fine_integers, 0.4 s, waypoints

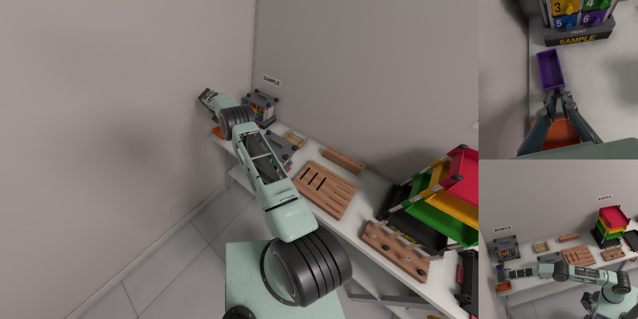R 776 146 8, 34 -33 -88, -64 -77 4, 11. Base. Camera -4 131 647, 63 -3 -78, -6 -100 0
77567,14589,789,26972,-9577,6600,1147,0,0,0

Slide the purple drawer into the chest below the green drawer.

75336,14344,3682,26942,-9626,6595,0,14,5,-2
